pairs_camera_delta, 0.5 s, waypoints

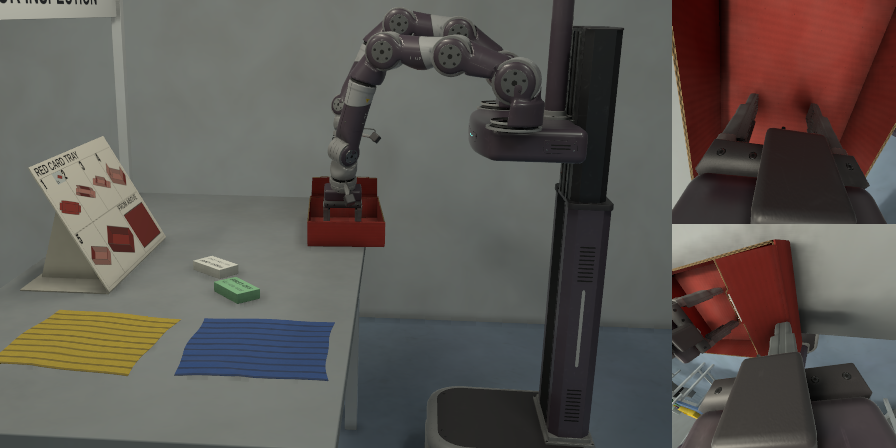R 26 -113 2268, 0 100 -3, -1 3 100, 0. L 16 10 2126, -1 86 51, 100 1 1, 70. Base. Camera 580, 1 -97 -26

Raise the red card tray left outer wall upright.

R: position x=-2 y=-7 z=-7 rotation rx=+4.9 ry=+0.0 rz=+0.0 | L: position x=+0 y=+9 z=+2 grip=-1 | base forward=+0 left=+0 turn_left=+0.0
